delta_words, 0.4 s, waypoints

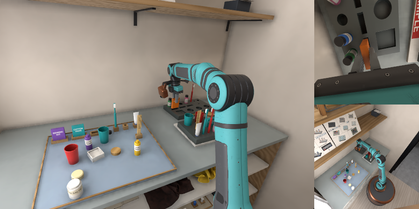R 156 459 1074, 13 99 7, 50 0 -87, 15. Camera 557, 2 42 91, 100 -5 0

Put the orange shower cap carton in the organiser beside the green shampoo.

R right 1 down 11 close 2
